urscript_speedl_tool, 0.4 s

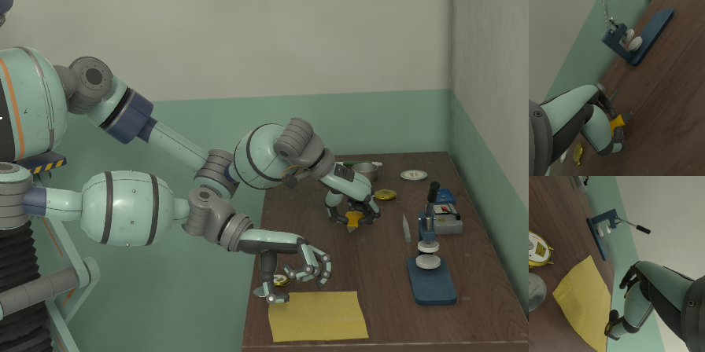R 27 636 1134, 34 75 -57, 94 -33 12, 29, tips 16 17 107, 16 78 108, 6 43 74, -10 40 66. L 138 653 1442, 6 95 30, -97 0 22, 9, tips 18 -30 107, 18 -62 108, 7 -45 63, -10 -42 56. Camera 680, -2 35 94, 100 6 0

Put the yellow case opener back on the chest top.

speedl(in_tool([0.000, 0.000, 0.000, 0.00, 0.00, 0.00]), a=5) # right
rq_move(178) # right
set_thumb([0.000, 0.000, 0.000]) # right
set_index([0.000, 0.000, 0.000]) # right
set_middle([0.000, 0.000, 0.000]) # right
set_ring([0.000, 0.000, 0.000]) # right
speedl(in_tool([-0.014, -0.020, 0.031, -0.12, -0.02, -0.32]), a=5) # left
rq_move(255) # left
set_thumb([0.000, 0.000, 0.000]) # left
set_index([0.000, 0.000, 0.000]) # left
set_middle([0.000, 0.000, 0.000]) # left
set_ring([0.000, 0.000, 0.000]) # left
